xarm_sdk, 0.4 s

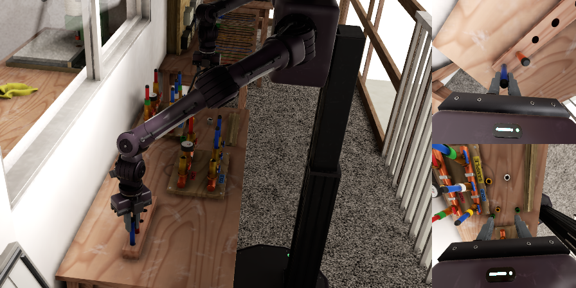R 381 -318 256, 0 0 -100, -100 -1 0, 46. L 498 469 109, 0 0 -100, -73 -68 0, 15. Base. Camera 188 1592 1097, 6 -86 -51, -99 -10 6
right.set_servo_cartesian([380.5, -318.1, 255.7, -180.0, -0.1, -89.7])
right.set_gripper_position(357)
left.set_servo_cartesian([498.2, 468.8, 108.6, -179.8, 0.0, -47.1])
left.set_gripper_position(117)
base.move(0.0, 0.0, 0.0)

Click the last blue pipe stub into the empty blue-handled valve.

right.set_servo_cartesian([379.9, -318.3, 255.9, -179.9, -0.1, -89.7])
left.set_servo_cartesian([458.2, 436.3, 177.2, -179.9, 0.1, -47.1])
left.set_gripper_position(1)
base.move(-0.1, 0.0, 0.0)
